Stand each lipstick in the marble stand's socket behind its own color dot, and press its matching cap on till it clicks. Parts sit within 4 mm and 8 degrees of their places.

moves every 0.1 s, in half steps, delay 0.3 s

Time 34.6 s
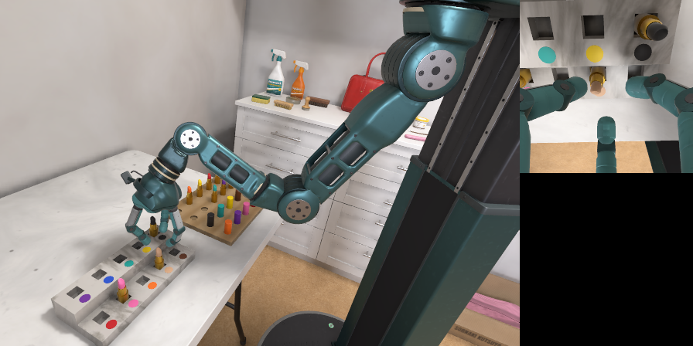C527 R455613376500600500584500554041t500471652i525514652m475514652e529583382

R504502603
R502506604502498499500
R502506604
R505506604
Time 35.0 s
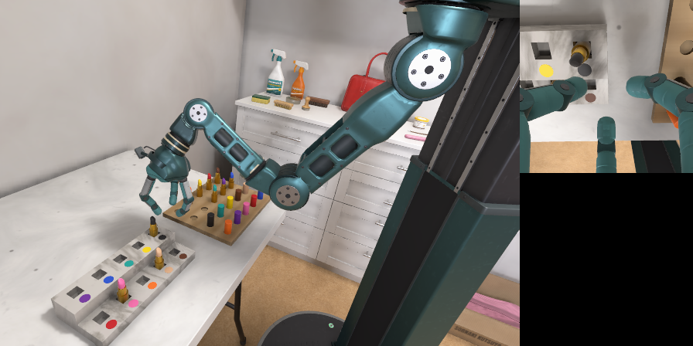C527 R455606398499600500584501555041t500471652i526515652m475515652e526581391

R504506603500498500500
R502508601
R503512595
R504516583
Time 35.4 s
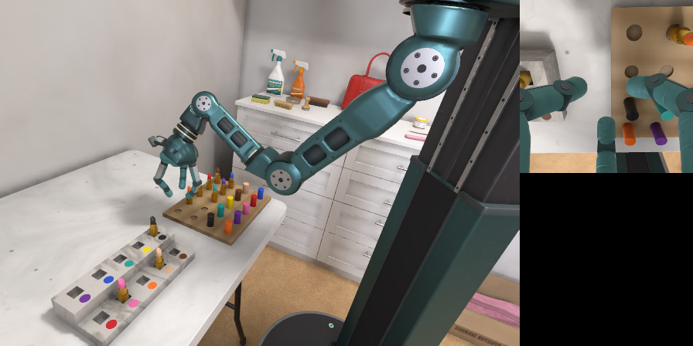C527 R456608420500600500583500556041t500471652i526515652m475515652e525577401

R502520565
R502522540501498502500
R501520519
R500512507
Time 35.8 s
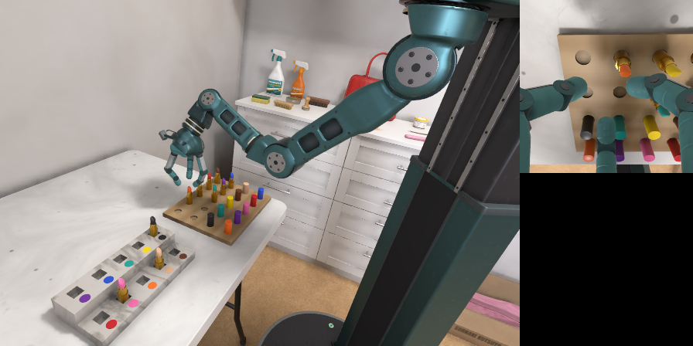C527 R457611439500600500583500556041t500471652i526515652m475515652e523572412

hold
hold
hold
R500518497t500504500i496498500m504498500
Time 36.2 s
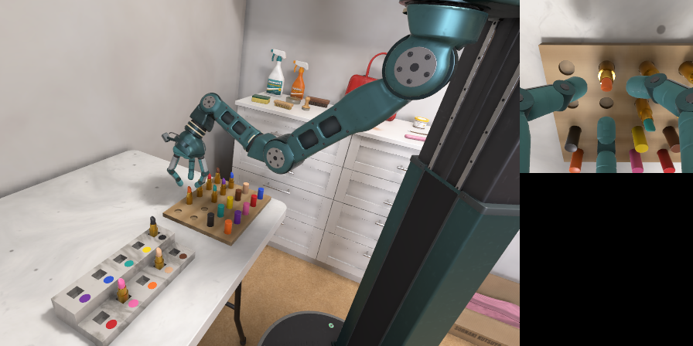C527 R457614444500600500582500557041t500471652i526515652m475515652e523570415

R500534497
R500542497i496498500m504498500
R500540500t500504501i496498500m504497500
R500532500i496498500m504498500
R500520500t500504500i496498500m504497500
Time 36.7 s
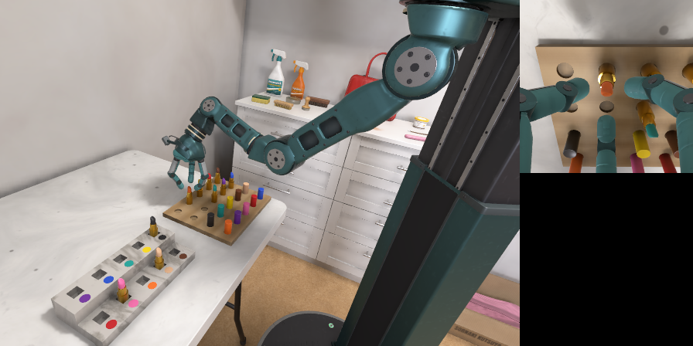C527 R457618443500600500582500557036t500474652i523513652m477513652e524571415

R500510500t500506500i496498500m504497500
Ri496498500m504497500
Rt500505500i496498500m505497500
Rt500506500i496497500m505497500
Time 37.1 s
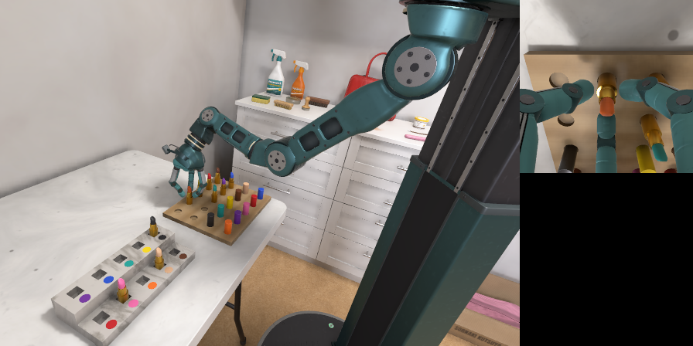C527 R457624443500600500582500557026t500478653i519511652m482511653e524572414

Rt500505500i496497500m505497500
Rt500501500i498499500m501500500
Rt500505497i494496496m507496496
R500498500t500510494i488493492m513493492
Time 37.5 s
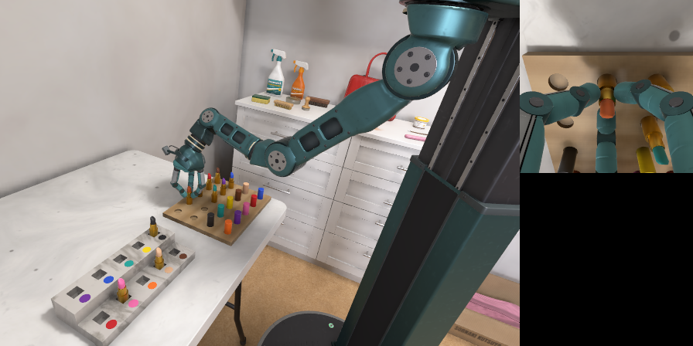C527 R457625443500600500582500557014t500485653i514508653m487508653e524572414

R500482500t500514493i483490490m517490489
R499462496i484491491
R498442480t500512494
R496434456
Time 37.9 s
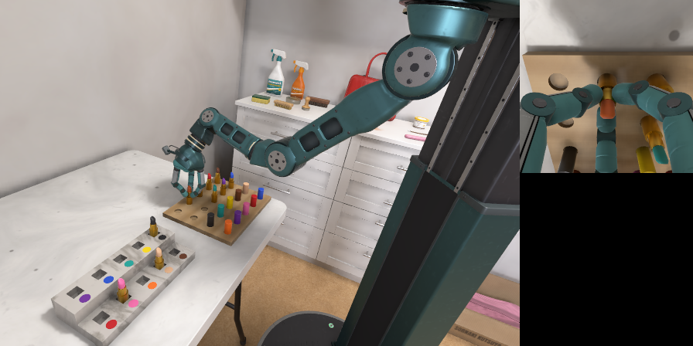C527 R457625443500600500582500557011t500487652i513508652m488507652e524572414

R492442430
R491458411500502497500
R490474399
R490484395
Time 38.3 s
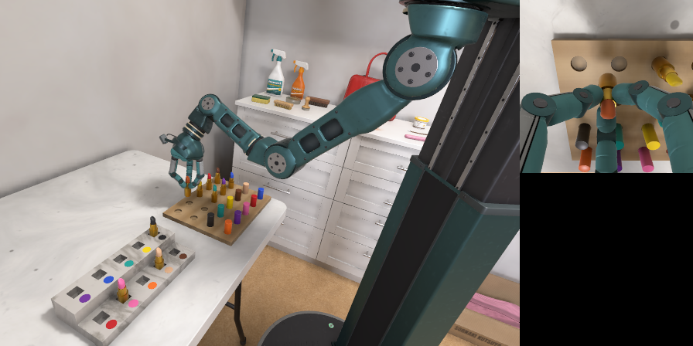C527 R456612437499600500582501557010t500488652i513507652m489506652e524572412

R490488395498502501500
R491488396
R493490395
R491490396
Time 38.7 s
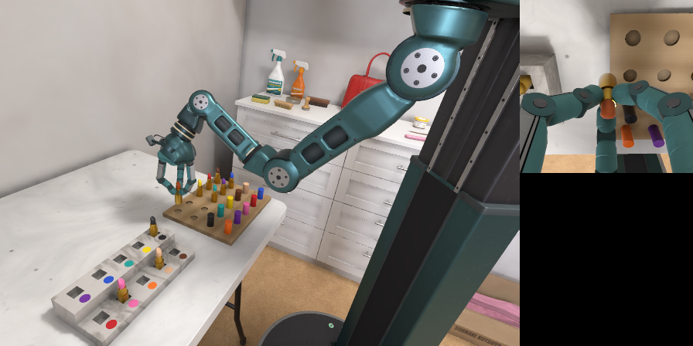C527 R454607415500600501583499556010t500488652i513507652m489506652e523576402

R490490395499502498500
R488488396
R488494396
R489502398
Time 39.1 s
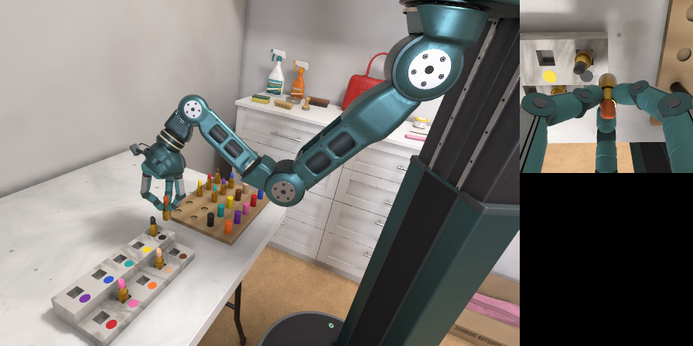C527 R452605393500600500583500555010t500488652i513507652m489506652e523579392

R492524405500502500500
R494544421
R496558449
R499560474498500501500
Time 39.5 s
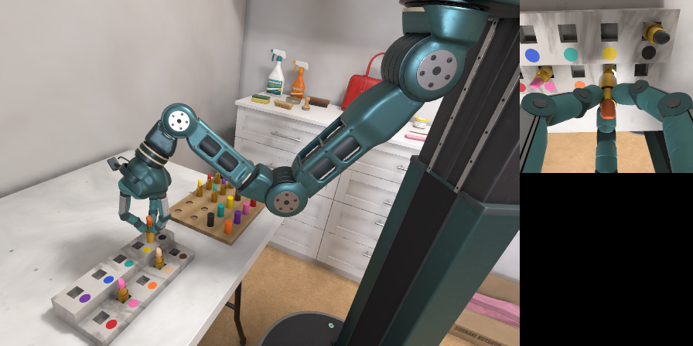C527 R450604373500600500584500555010t500488652i513507652m489506652e522579381

R500550490
R500532497
R500514500
hold
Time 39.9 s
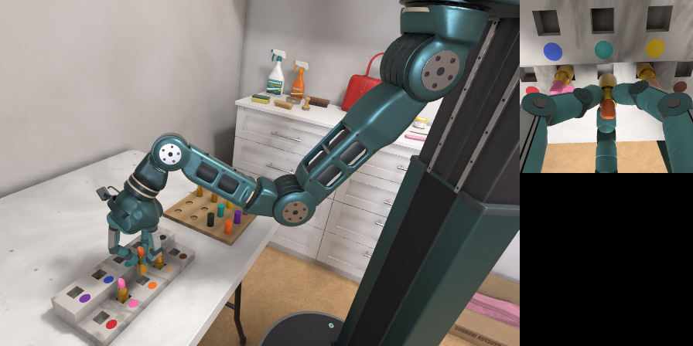C527 R449616361501600500584499554010t500488652i513507652m489506652e525580376

R500500500
hold
R500500500
R500504500m516492491
R499508498
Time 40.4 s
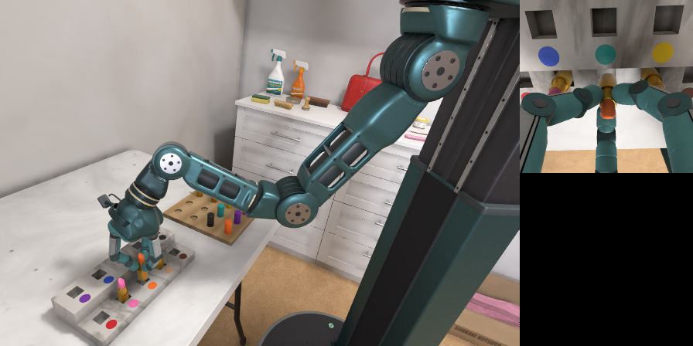C527 R449619361500600500584500554010t500488652i513507652m489506652e526581376

R499510498m516492491
R499510498m516492491
R500512500m516492491
R500512500m516492491
R500510500m516492491
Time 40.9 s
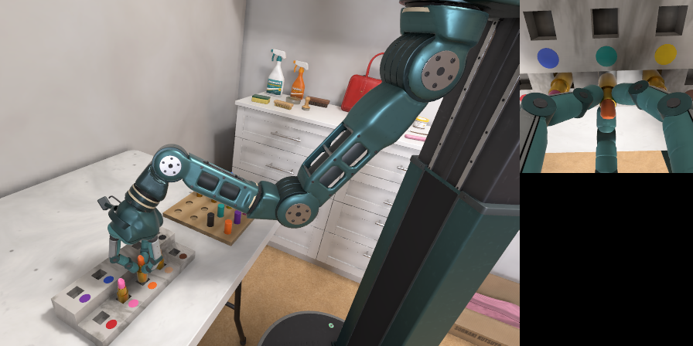C527 R449621360500600500584500554010t500488652i513507652m489506652e527581376

R500510500m516492491
R500512500m516492491
R500510500m516492491
R500506500m516492491
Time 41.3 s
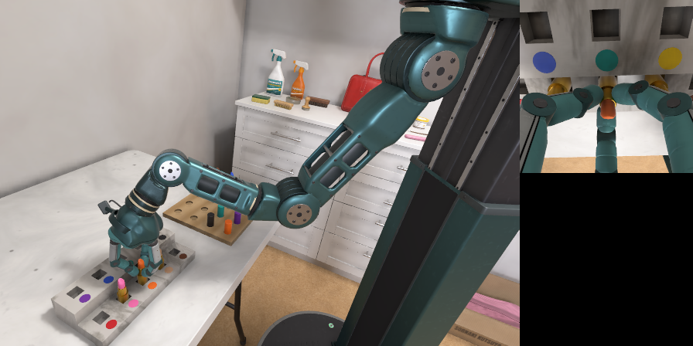C527 R449623360500600500584500554010t500488652i513507652m489506652e527582376

Rm516492491
Ri484491490m516492490
Rm516492490
Rt500509496i487493493m513494493
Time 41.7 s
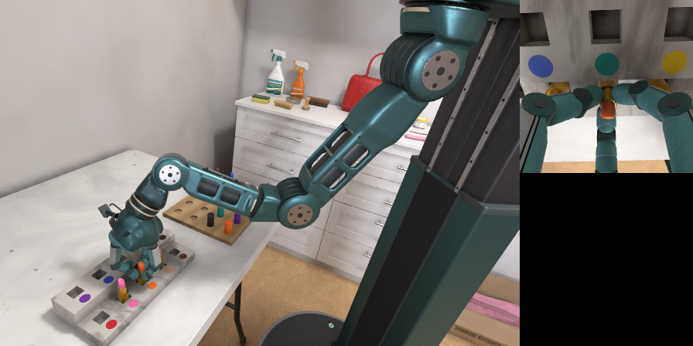C527 R449625360500600500584500554010t500488652i513507652m489506652e528582376

R500502500t500504499i495497498m505498498
Rt500499500i501500500m499500500
R500504500
Rt500498500i501501500m499501500
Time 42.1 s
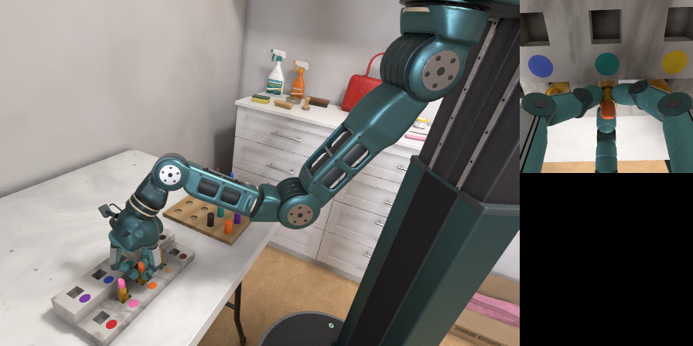C527 R449625360500600500584500554010t500488652i513507652m489506652e528582376

R500502500t500498500i502501500m498501500
R500496500t500494500i504503500m495503500
R500488500t500489500i509505500m491505500
R500478503t500488500i510506500m489506500
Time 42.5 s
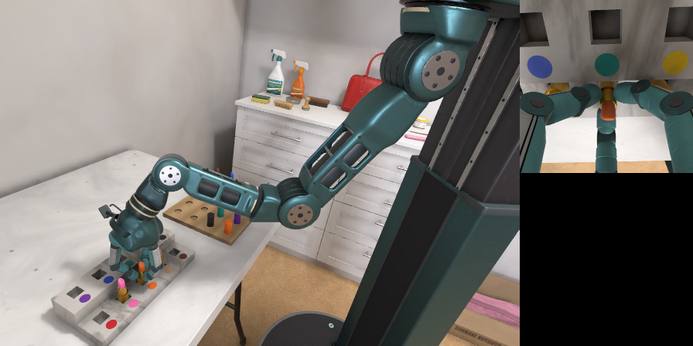C527 R449626360500600500584500554015t500485653i515509652m487508653e528582376

R502460506i506504500
R504444517t500496500
R512442545500502500500
R523450574
